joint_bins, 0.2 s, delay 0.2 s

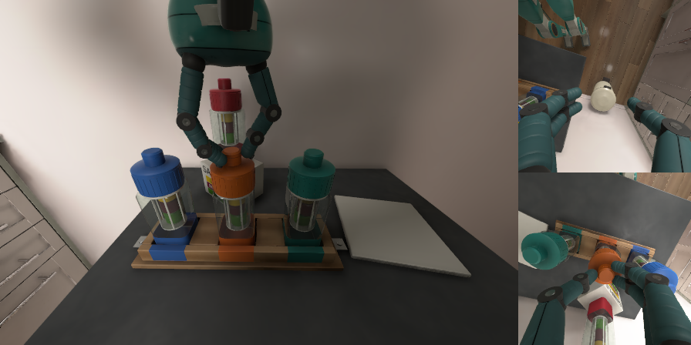R joints 90 49 -68 114 93 -92 -2, 386 -80 178, 0 1 -100, 7 100 1, 19, tips 0 -19 145, 12 17 147, -12 18 146. L joints 85 78 -61 118 104 -97 -38, 376 261 230, -7 4 -100, 15 99 3, 65, tips 0 41 145, 12 -40 147, -12 -40 147. Torso joints 479. Base. Head -22 30. Camera 192 -35 258, 80 -33 -50, -38 -92 0

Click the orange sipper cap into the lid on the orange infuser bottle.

129 128 129 128 130 127 128 52 128 128 128 128 129 128 128 128 128 128 128 128 128 128 128 128 133 128 128 128 128 128 128 128 128 128 128 128 128 128 128 128
